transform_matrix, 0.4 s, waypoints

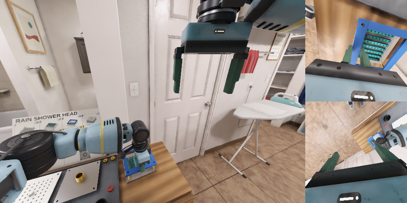R 419 -107 487, 0 0 -100, 0 100 0, 110. L 526 68 67, -1 -1 -100, 91 42 -1, 23. Base. Camera 181 3 544, 93 3 -36, 3 -100 0
right matrix: -1.000 -0.001 0.002 0.419 -0.001 1.000 0.002 -0.107 -0.002 0.002 -1.000 0.487; gripper: 0.110
left matrix: -0.419 0.908 -0.007 0.526 0.908 0.419 -0.007 0.068 -0.003 -0.009 -1.000 0.067; gripper: 0.023
base: 0.000 0.000 0.000

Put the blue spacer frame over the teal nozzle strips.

right matrix: -1.000 -0.001 0.002 0.419 -0.001 1.000 0.002 -0.106 -0.002 0.002 -1.000 0.487
left matrix: -0.420 0.907 -0.005 0.526 0.907 0.420 -0.007 0.069 -0.004 -0.007 -1.000 0.058; gripper: 0.000
